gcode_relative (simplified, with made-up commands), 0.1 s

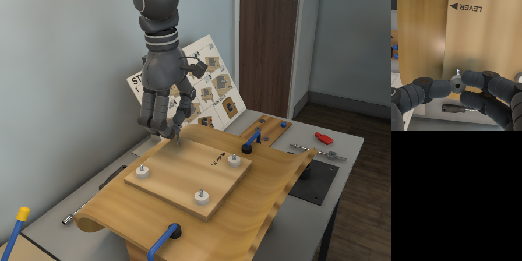R 494 -702 249, -1 0 -100, 74 67 -1, 10, tips 0 -18 158, 15 15 161, -15 15 160. Base. Camera 601 -107 625, -21 -81 -54, -95 29 -7

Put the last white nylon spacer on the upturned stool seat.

G91 G1 X-1.6 Y2.0 Z-0.5 A0.0 B0.0 C0.0 S0.0
